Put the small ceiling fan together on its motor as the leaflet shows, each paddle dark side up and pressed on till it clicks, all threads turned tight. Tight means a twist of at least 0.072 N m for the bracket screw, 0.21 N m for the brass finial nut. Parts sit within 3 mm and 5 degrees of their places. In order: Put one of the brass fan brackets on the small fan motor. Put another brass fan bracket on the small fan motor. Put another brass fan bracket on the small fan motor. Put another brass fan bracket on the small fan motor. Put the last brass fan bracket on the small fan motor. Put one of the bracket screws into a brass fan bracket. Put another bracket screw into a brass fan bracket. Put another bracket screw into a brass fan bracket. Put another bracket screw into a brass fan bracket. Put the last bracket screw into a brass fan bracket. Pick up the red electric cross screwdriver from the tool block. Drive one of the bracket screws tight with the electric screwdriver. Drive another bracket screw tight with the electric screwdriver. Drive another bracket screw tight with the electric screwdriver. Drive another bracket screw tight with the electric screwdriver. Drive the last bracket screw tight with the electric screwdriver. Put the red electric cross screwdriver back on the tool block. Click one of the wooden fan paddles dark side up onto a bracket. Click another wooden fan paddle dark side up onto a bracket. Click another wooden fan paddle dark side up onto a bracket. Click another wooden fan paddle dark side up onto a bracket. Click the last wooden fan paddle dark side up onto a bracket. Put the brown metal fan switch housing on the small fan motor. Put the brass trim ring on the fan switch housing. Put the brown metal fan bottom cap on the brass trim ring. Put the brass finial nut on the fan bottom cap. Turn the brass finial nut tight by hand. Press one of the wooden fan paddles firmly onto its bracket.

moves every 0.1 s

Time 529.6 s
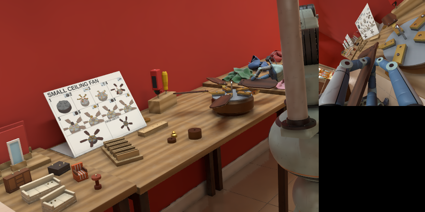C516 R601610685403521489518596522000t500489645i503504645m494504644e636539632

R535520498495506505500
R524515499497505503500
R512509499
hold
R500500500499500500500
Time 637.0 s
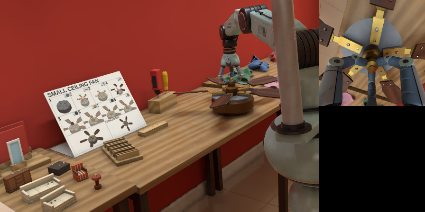C516 R577614711500600499428501570022t500481632i516509633m484509632e587532627

R500496499500508500500
R500496499500515500500
R500496499500518500500
R500496499500519500500
R500497499501519500500t500515489i476489479m519485482
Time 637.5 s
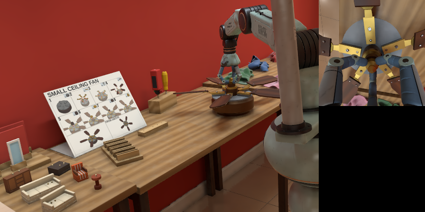C516 R577614711500600499451501587022t500481632i518506633m486512632e587532627

R500497499501518500500
R500497499500514500500
R500497499500509500500i475492479m518482481
R500497499500507500500
R501497499500507500500i474494479m517481481
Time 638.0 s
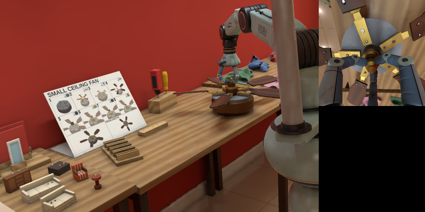C516 R577614711500600500469500595022t500481632i518504633m486513632e587531627

R501497499500507500500
R501497499500507500500i474496479m517480481
R501496499500507500500
R501496499500507500500i474498480m516478481
R501496499499507500500
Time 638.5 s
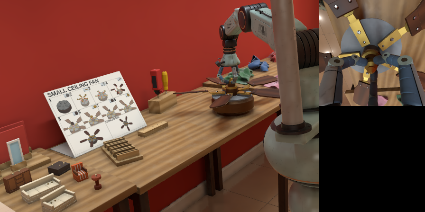C516 R576614711500600501481499598022t500481632i518502632m486514632e587530627

R502496499499507500500
R502496499499507500500i473500480m516476480
R502496499500507500500
R500499499500498500500i473502481m515474480
hold
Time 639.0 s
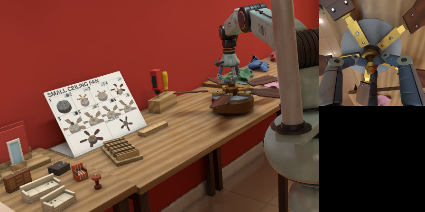C516 R576614711500600501484499599021t500481632i517502632m485514632e586531627

R501499499
Ri473503481m515474479
hold
Rt500509494i484500490m512485489
Rt500501499i498500499m502498499
Rt500498500i502501500m499501500
Rt500496500i504502500m497502500
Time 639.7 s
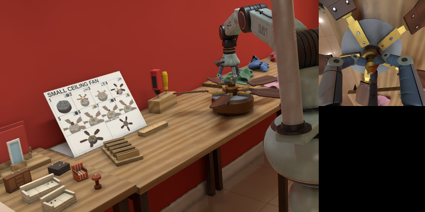C516 R576614711500600500484500599023t500480632i518503632m485514633e587531627

Rt500491501i509507500m491503500
Rt500489500i511510499m488503499
Rt500494500i507510500m492500500
Ri502506500
hold
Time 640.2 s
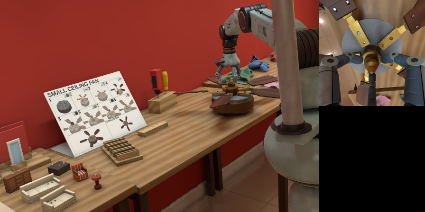C516 R576614711500600500484500599045t500470632i527514632m474516633e587531627

Ri498501500m500499500
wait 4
R500501500
R500502500
hold
hold
hold
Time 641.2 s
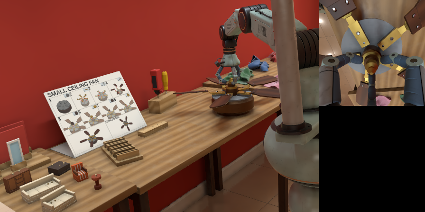C516 R576614711500600500484500599044t500470632i526515632m474515633e587531627

R500494500
R500488500
R500480500
R500474500
R500470500
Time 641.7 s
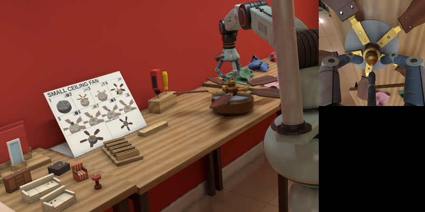C516 R576606711500600500484500599044t500470632i526515632m474515633e587527626

R500469500
R500470500
R500473500
R500479500
R500485500
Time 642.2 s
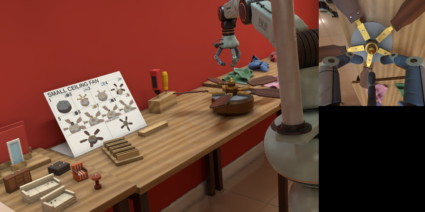C516 R576591711500600500485500599044t500470632i526515632m474515633e587523625

R500493500
R500498500
hold
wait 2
Rt500498502i502501502m498501502
Rt500488510i511507511m489506510
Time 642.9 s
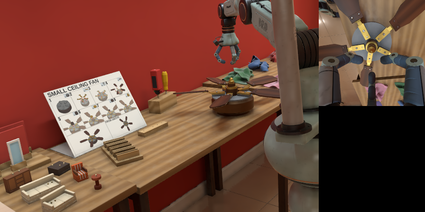C516 R576589711500600500485500599045t500469633i526515632m474515633e587523625

Rt500473515i528516516m473516516
Rt500461512i537521512m464521512
Rt500462504i532519504m468519504
Rt500475499i520512498m480511498
Rt500488498
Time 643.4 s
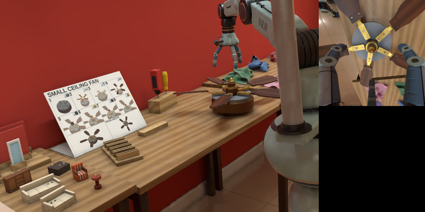C516 R576589711500600500484500599140t500422647i567539648m433539648e587523625

hold
hold
hold
B503500500
B512500500
B525500500
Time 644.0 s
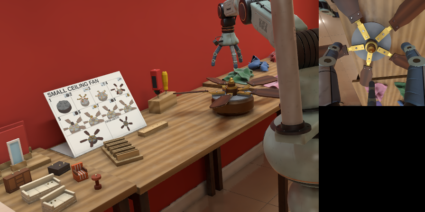C516 R576589712500600500485500599142t500418646i571541646m430540646e586523626

B538500500
B549499499
B556499499
B561500499
B563500500
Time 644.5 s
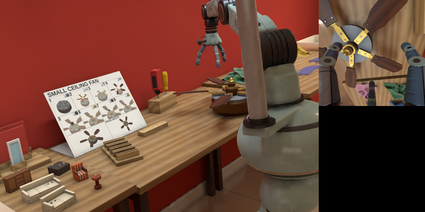C516 R556589731500600500485500599142t500418646i571541646m430540646e566523645

B561500500
B556499499
B550499499
B541500500
B528500500
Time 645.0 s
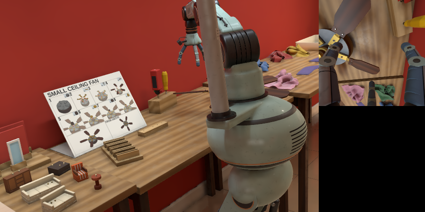C516 R534590752500600500485500599142t500418646i571541646m430540646e545523665

B516500500
hold
hold
hold
hold
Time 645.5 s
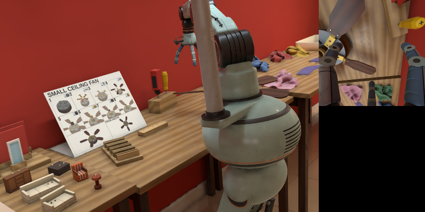C516 R532589753500600500485500599142t500418646i571541646m430540646e542523667

hold
hold
hold
R506501501500507500500
R513503502500515501500
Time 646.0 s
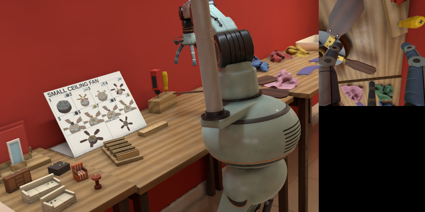C516 R533589754500600500489500599142t500418646i571541646m430540646e543523668

R522506502500523502500
R528507503500530502500
R533508503500536502500
R535509502500538502500
R535508501500539503500
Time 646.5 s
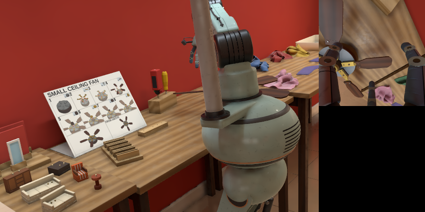C516 R548593756497600501545501589142t500418646i571541646m430540646e551522668

R536508501500539503500
R536508500500539503500
R536509499500539503500
R537509498499540503500
R536509497499539503500
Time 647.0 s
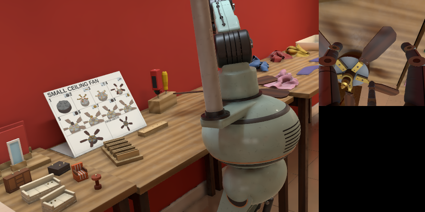C516 R568598755492600505594506534142t500418646i571541646m430540646e562520667

R536509496499539503500
R535508495499539504500
R535508493499539504500
R536508492498539504500
R535509492498539504500
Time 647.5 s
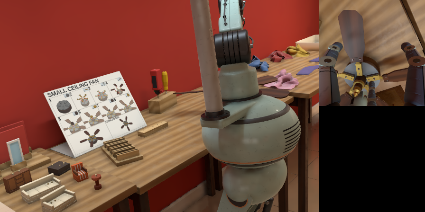C516 R585602753490599509594513468142t500418646i571541646m430540646e573518665

R534509492498539504500
R534508490498539505500
R535509489499539505500
R535509488499539505500
R534508487498538505500
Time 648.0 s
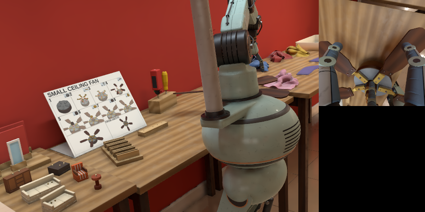C516 R606608747489598515539518410142t500418646i571541646m430540646e583517662

R532508488498536505500
R528507489498533505500
R522506490499526503500
R516504493499518502500
R507501496499509501500
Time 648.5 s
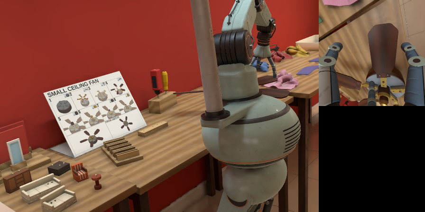C516 R620611742490598518485516403142t500418646i571541646m430540646e590516659

R502501499
R500500500500500500500
hold
hold
hold
R499503500
